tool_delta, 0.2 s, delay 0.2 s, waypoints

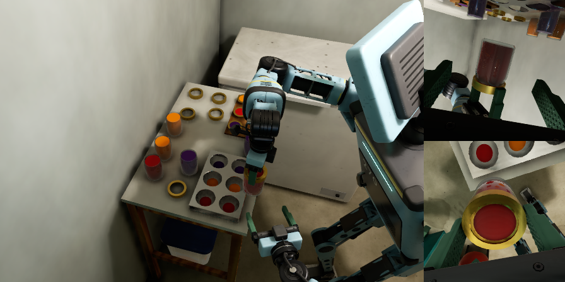R 139 807 603, -1 100 0, 37 0 93, 70. L 167 858 486, -19 20 96, -98 0 -20, 100. Base. Camera 1054, 1 74 67, 100 -1 0

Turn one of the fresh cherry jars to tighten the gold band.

R478466490500499437488 L487501556499500500500
